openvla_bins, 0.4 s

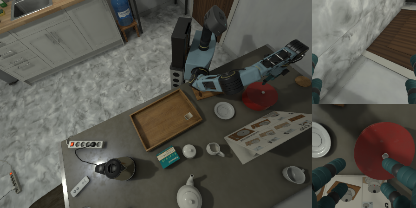R 650 -149 819, 13 42 90, 88 -46 9, 45, tips 19 -30 132, 19 30 131, -19 30 131, -19 -30 131. L 605 -627 1669, 25 -43 87, -13 -90 -41, 112, tips 19 66 131, 19 -66 131, -19 -66 131, -19 66 131. Base. Camera 1781, -13 -42 -90

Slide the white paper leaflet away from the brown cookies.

108 151 151 156 160 214 103 128 128 128 128 128 128 128 128 128 128 128 128 128 128 128 128 128 128 255 128 128 128 128 128 128 128 128 128 128 128 128 128 128 128
